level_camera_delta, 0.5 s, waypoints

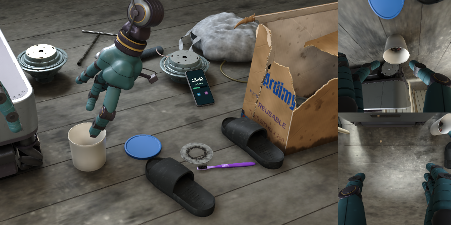R -427 657 849, 0 100 0, 89 0 46, 202, tips 0 -119 232, 37 116 235, 0 116 235, -37 116 235. L -199 903 1232, -44 89 -12, 21 -3 -98, 101, tips 0 66 232, 37 -159 211, 0 -64 235, -37 -161 210. Camera 1069, 1 58 81, 100 -2 0

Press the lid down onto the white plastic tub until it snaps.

R500500500500500500500 L587508542500540447501t500501500i500494495m500500500r500496496
